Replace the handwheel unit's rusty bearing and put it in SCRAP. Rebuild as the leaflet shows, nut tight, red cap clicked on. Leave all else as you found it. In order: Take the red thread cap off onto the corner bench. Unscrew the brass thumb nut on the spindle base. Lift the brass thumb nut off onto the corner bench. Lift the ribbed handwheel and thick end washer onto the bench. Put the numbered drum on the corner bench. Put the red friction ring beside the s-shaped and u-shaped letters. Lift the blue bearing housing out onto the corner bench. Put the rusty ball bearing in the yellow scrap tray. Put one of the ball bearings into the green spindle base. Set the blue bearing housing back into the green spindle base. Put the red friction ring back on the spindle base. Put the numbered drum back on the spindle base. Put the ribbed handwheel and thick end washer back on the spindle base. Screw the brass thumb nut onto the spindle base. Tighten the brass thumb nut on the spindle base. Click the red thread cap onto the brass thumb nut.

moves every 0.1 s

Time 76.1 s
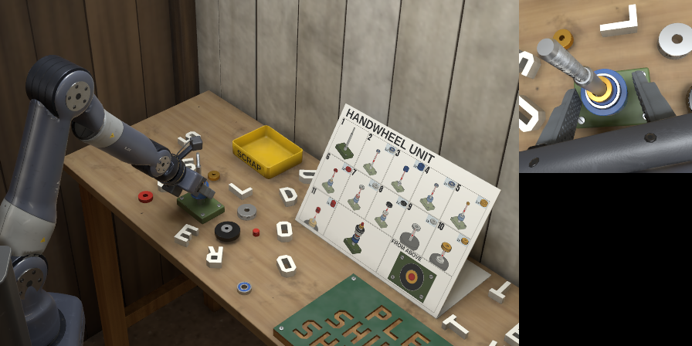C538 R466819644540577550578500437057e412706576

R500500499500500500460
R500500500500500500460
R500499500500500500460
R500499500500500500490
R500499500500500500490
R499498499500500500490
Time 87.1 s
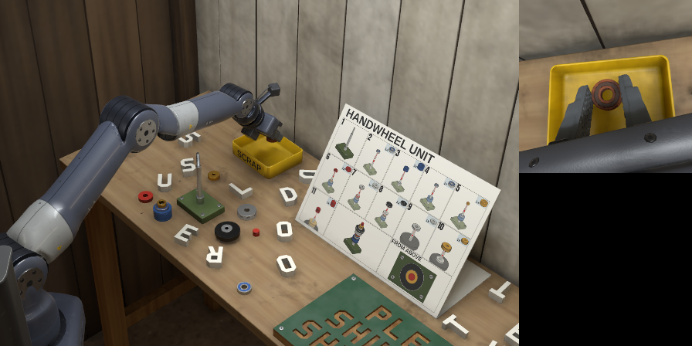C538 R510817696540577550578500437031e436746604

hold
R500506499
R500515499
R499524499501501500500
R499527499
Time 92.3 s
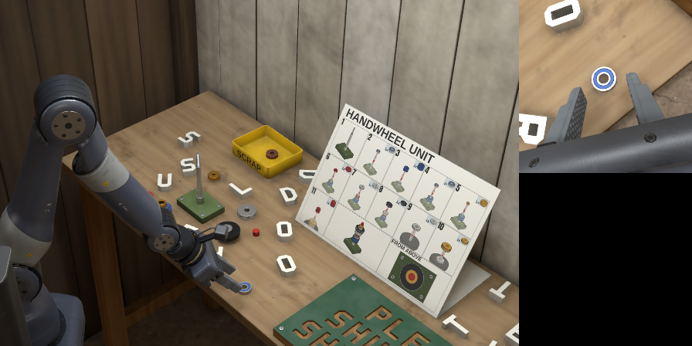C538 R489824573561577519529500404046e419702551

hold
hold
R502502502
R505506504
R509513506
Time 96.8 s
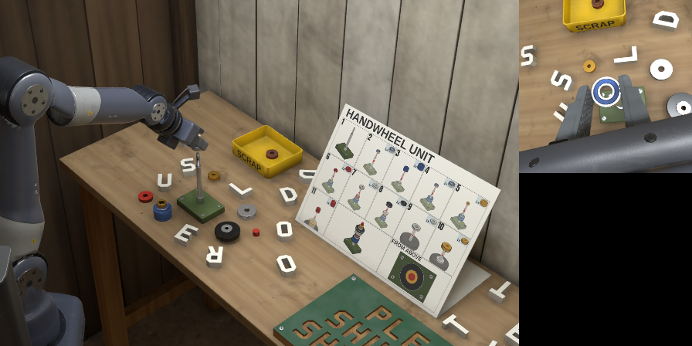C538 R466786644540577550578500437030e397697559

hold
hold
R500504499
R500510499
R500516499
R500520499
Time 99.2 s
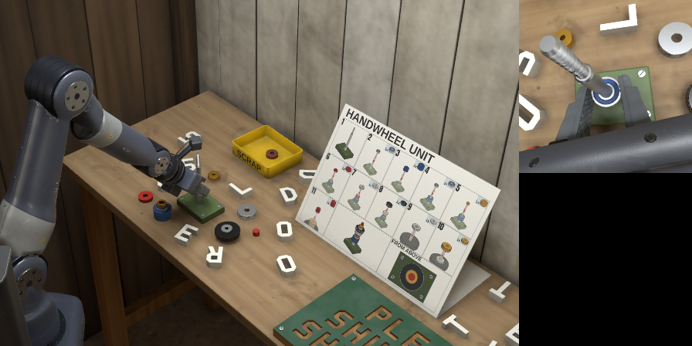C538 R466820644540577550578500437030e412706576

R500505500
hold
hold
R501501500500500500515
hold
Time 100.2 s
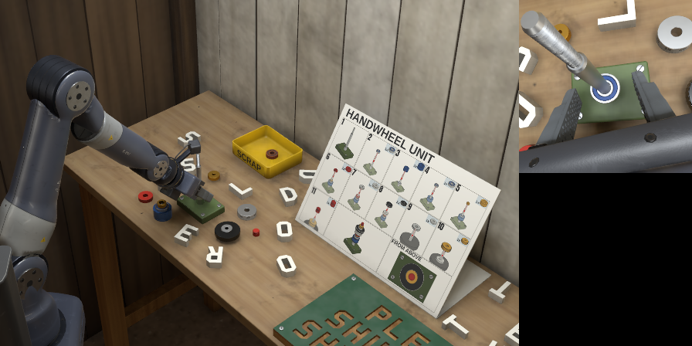C538 R465820642541577550577500437057e411706575

R468488475500497500500
R458491474500495500500
R453498480500493500500
R459504489500493500500
R472505495500495500500
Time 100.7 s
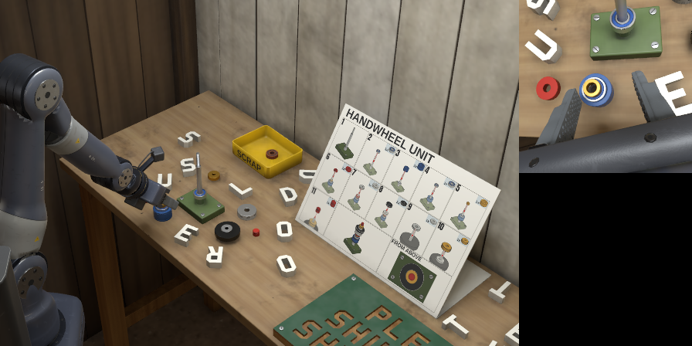C538 R444818631536576553583500444057e400699566

R484504498
R493501500500499501500
hold
hold
hold
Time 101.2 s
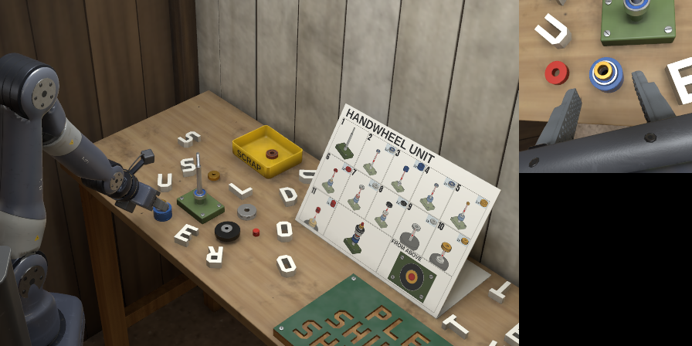C538 R440819631534577554584500446057e399699565

R502506503
R505513507
R508521512
R509525514
R507521512
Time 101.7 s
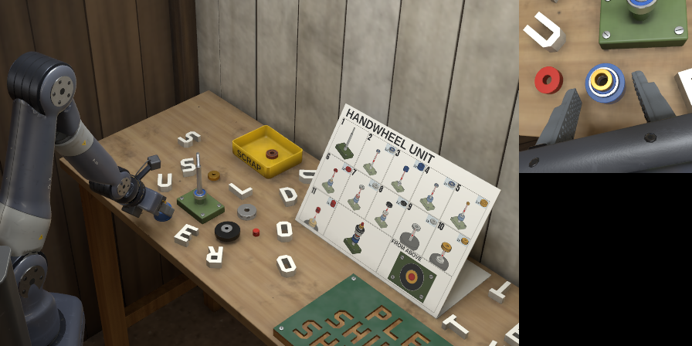C538 R442826635534577554584500446057e405704576

R505513507
R502506503
hold
hold
hold
R500499499500500499460
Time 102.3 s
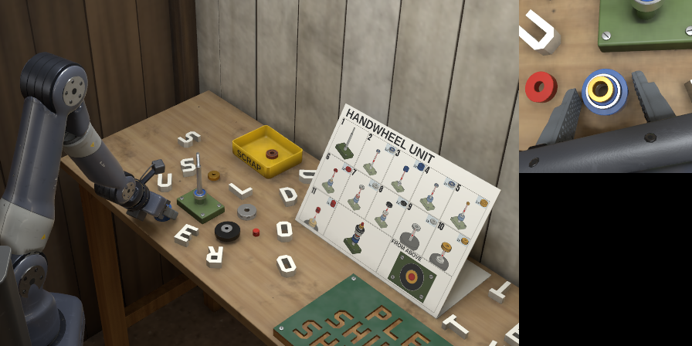C538 R444831638534577554584500446057e408707580

R500500499500500500460
R500500500500500500460
R501500500500500500460
R500499500500500500490
R500499500500500500490
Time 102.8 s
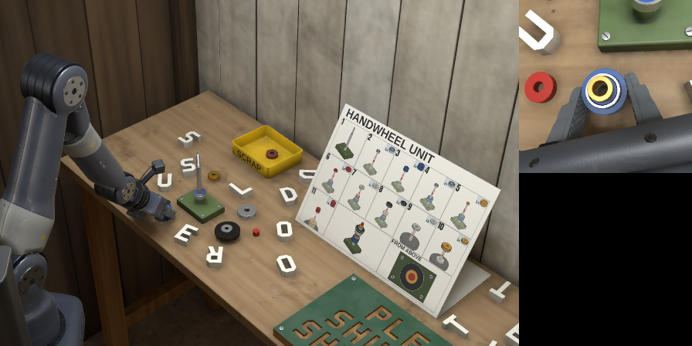C538 R444831638535577554584500446043e408707580

R500496500500500500490
R500489500
R500477500
R501463500
R502454500
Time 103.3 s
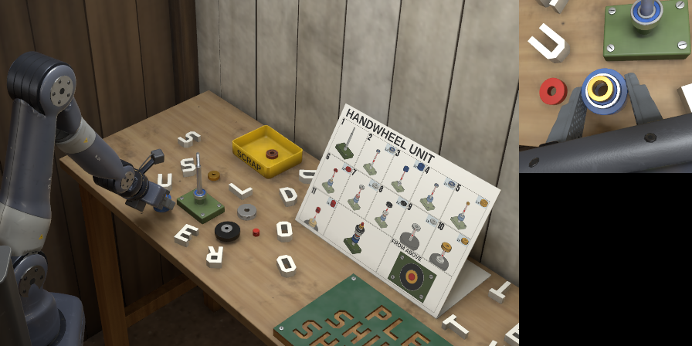C538 R444821638535577554584500446043e403702572

R504449501
R507447502500501500500
R510448502500502500500
R516449504500503500500
R523454507500504500500
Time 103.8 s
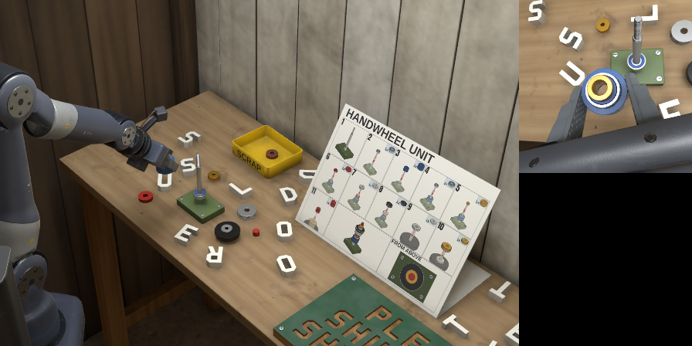C538 R449794639536577553583500444043e391695553

R531465509501504500500
R535482510501505500500
R534494509500505499500
R523503507500503499500
R513504503500502500500
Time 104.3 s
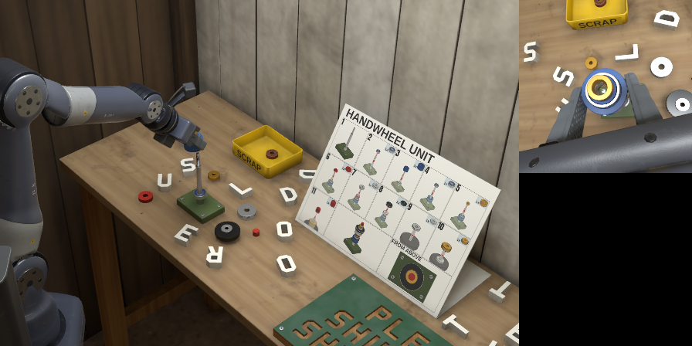C538 R465785644540577550578500438043e396697557

R505502501
hold
hold
R498501499
R498504498
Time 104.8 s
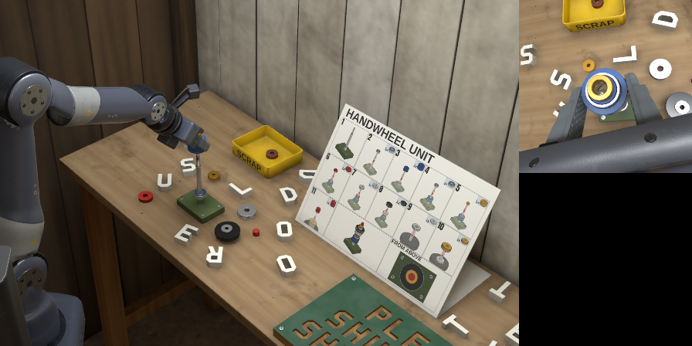C538 R466786644540577550578500437043e397697558

R499508498
R499512499
R499517499
R500521500
R501521500
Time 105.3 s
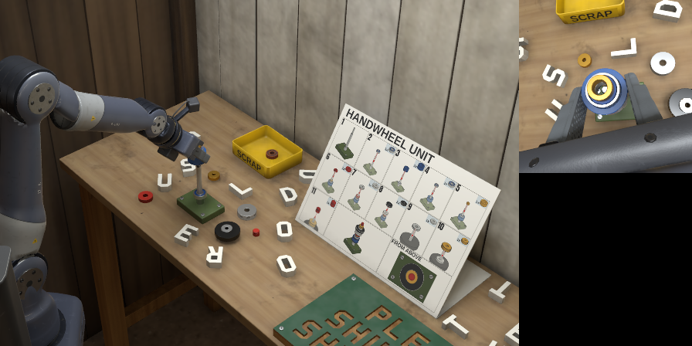C538 R466795643540577550578500437043e400698561

R501517500
R500515499
R499516499
R499516500
R500517500
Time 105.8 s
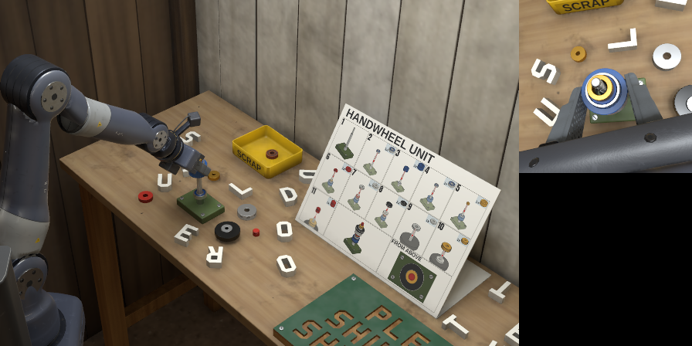C538 R466804644540577550578500437043e404700566

R500519499
R500522499
R499525499
R500525499
R500519499
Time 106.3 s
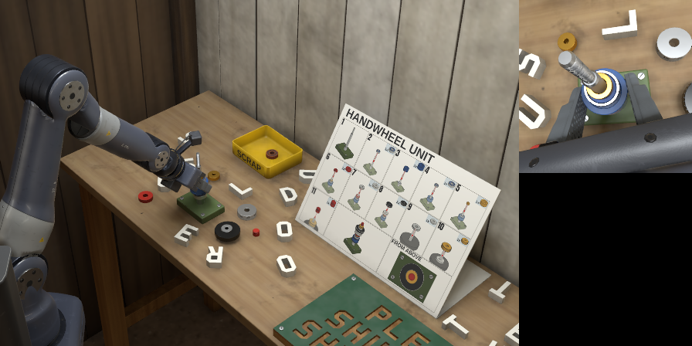C538 R466817644540577550578500437043e410705573

R499511499
R499505499
hold
hold
hold
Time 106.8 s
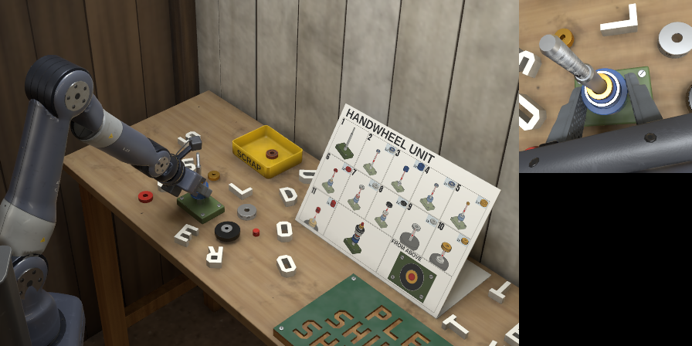C538 R466819644540577550578500437043e411706575

R499499499500500500514
hold
hold
hold
R500499499
R496496495
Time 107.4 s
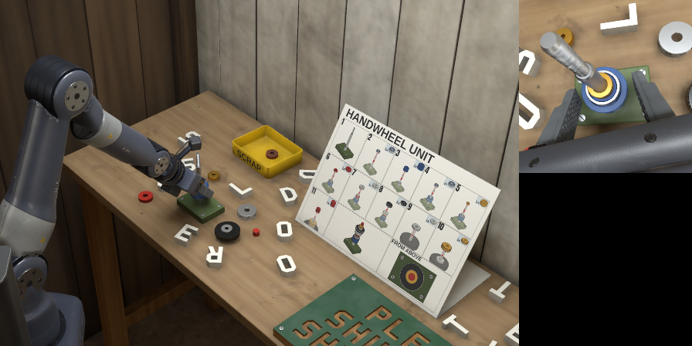C538 R466819644540577550578500437057e411706575

R492493489
R485491484498500501500
R480491482496499503500
R476496491492497506500
R473502503489495508492
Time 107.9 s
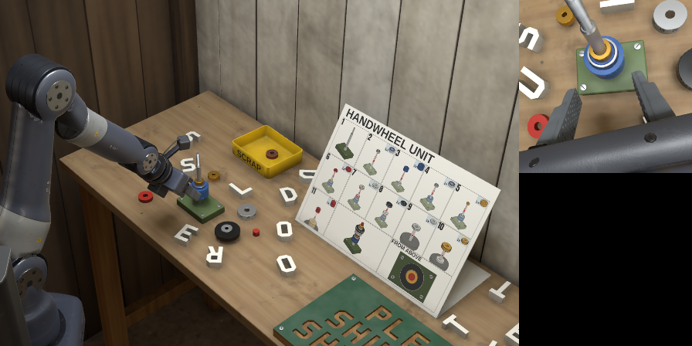C538 R459815637537580547579500438057e405701569

R473507510487493509500
R473509513486493510500
R474510515486493510500
R475510515486493510500
R477510515485493509500
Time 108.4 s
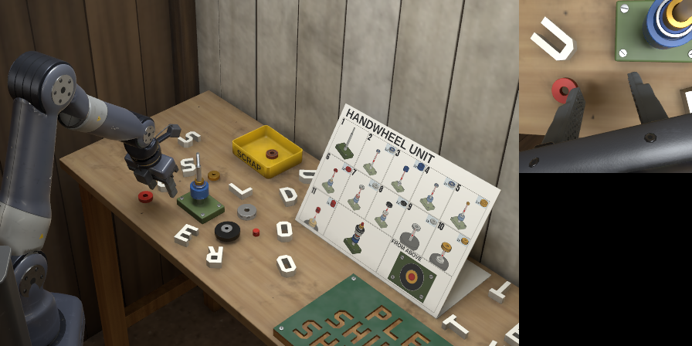C538 R443820644516595526586500449049e404704577

R477510515485493508500
R479510514486494508500
R481509513487495507500
R486506510491496505500
R491503506494497503500
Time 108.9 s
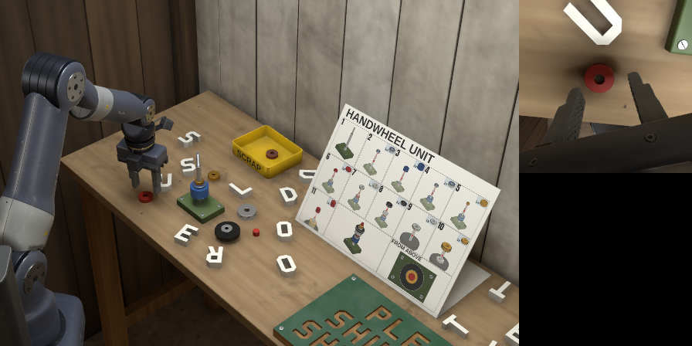C538 R433825651502600504591499458049e406712590

R496501502
hold
hold
hold
R500507500
R500515500
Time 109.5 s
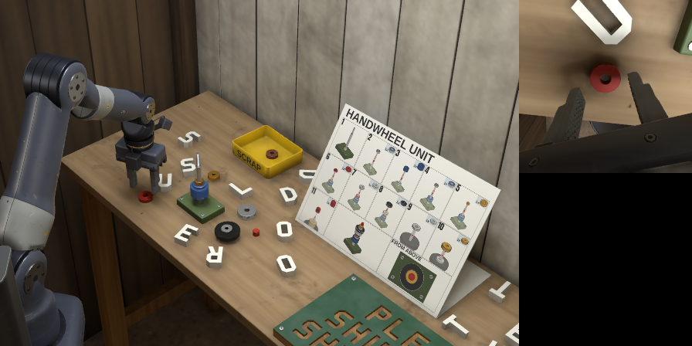C538 R431826652500600500592500460049e406714592

R500518499
R500515499
R500508499
hold
hold
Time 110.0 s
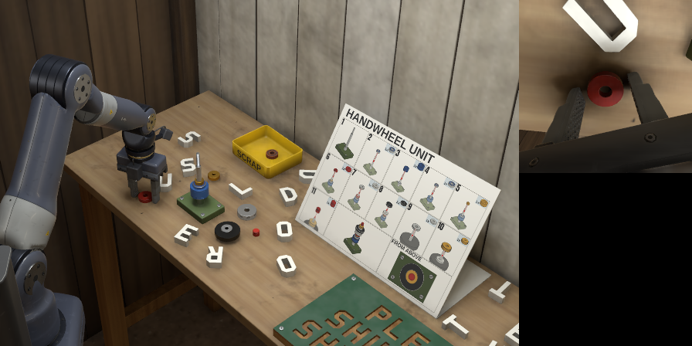C538 R431833652500600500592500460049e407717595

hold
R500499500500500500460
R500499500500500500460
R500500499500500500460
R500500499500500500462
hold
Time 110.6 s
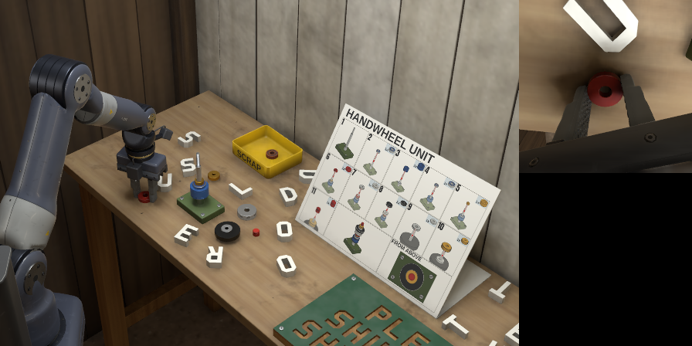C538 R431833652500600500592500460034e407717595

hold
R500496499
R500490499
R501479500
R501466500
R503456499500501500500
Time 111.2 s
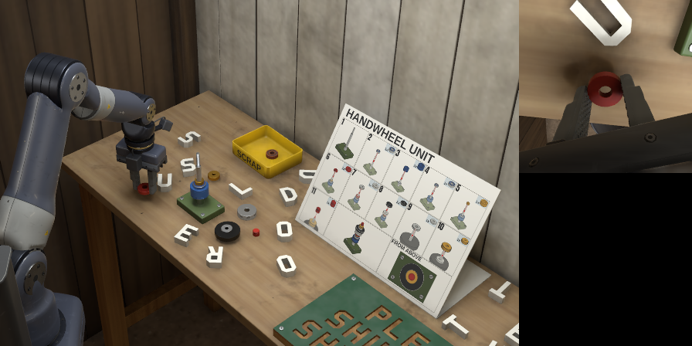C538 R432824652500600500592500460034e405713591

R505452498
R509450497500502501500
R513450496500503501500
R519453494500505500500
R525456492500506499500
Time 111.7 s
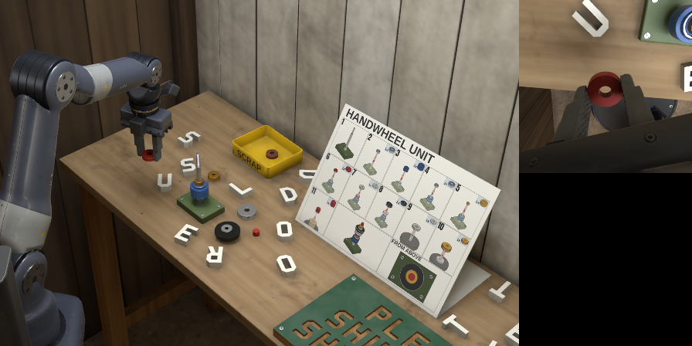C538 R438798650500600500589500455034e403706581

R532464491500507500500
R539474489500509500500
R544485488499510500500
R543496488499510500500
R536503490500508500500
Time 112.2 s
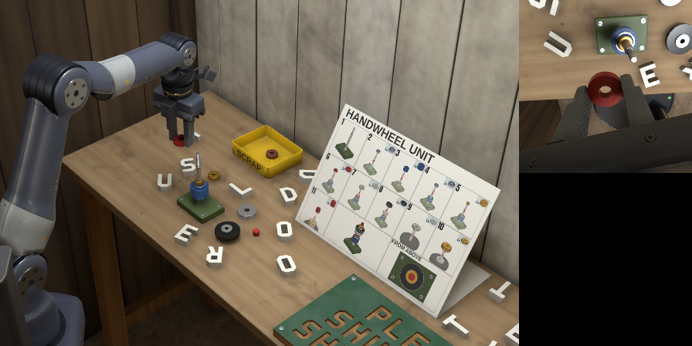C538 R456786645500600500582500443034e411707578

R525505492500505499500
R513503496500503499500
hold
R500500499
hold
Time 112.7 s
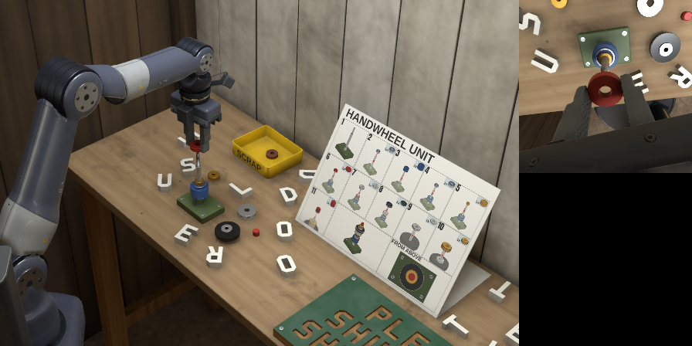C538 R466788643500600500577500437034e414709579

hold
hold
R499505500
R499511500
R499517499
R500521499
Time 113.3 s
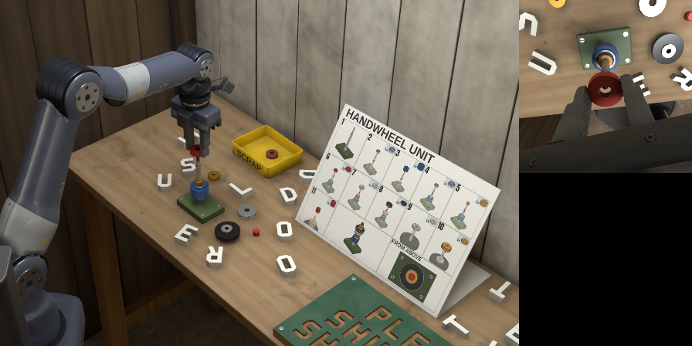C538 R465792643500600500577500437034e415709580

R500521499
R500519499
R499517499
R500515500
R500519499
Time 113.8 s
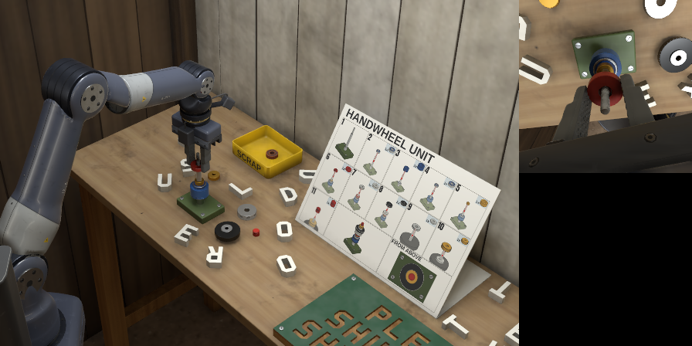C538 R465803643500600500578500437034e417712582

R500522499
R499517499
R499511499
hold
R500501500
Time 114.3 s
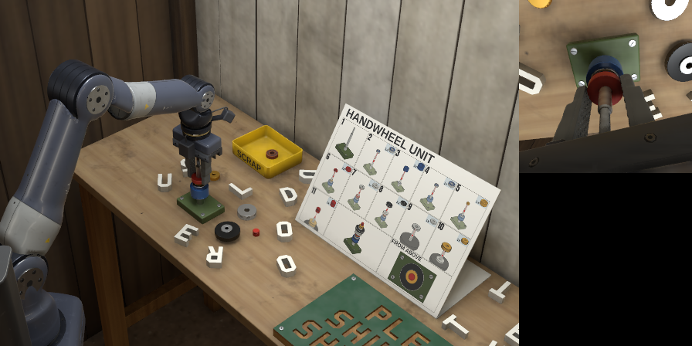C538 R465811643500600500578500437034e418714584

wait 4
R499499499
hold
hold
hold
R500499499500500500515
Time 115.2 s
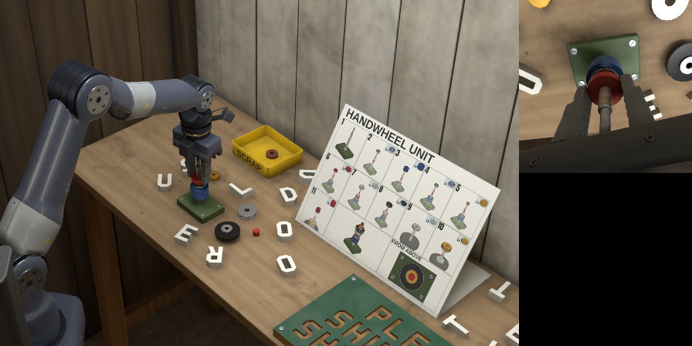C538 R465811643500600500578500437034e418714584

hold
hold
hold
hold
hold
R501498502
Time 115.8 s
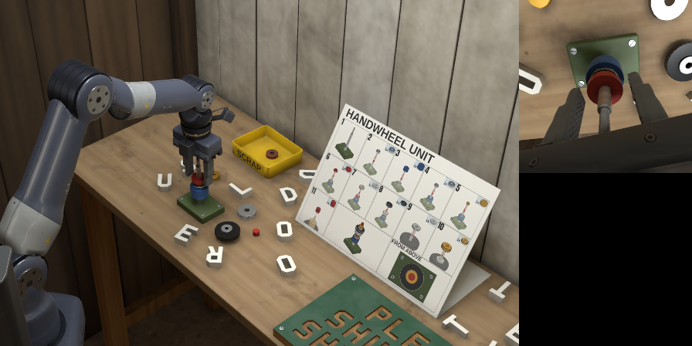C538 R465811643500600500578500437049e418714584

R504495506
R510492510500500500510
R518490514
R525497510500502500500
R531509501501505500500
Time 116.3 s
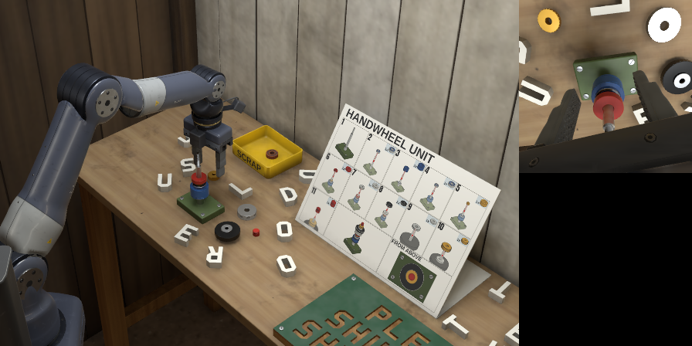C538 R473808648500600499577500436059e423718588

R535519491501507500500
R534527483500507500500
R529529480500507499500
R524526481500506499500
R518520485500505500500
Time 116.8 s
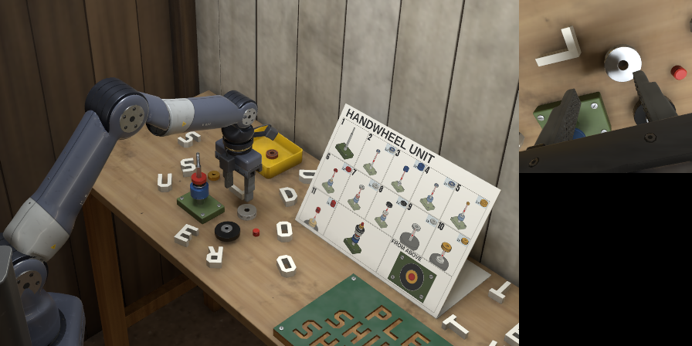C538 R490821640500600500568500427059e434727588

R511514489500503500500
R505507494
hold
hold
hold
R499507500
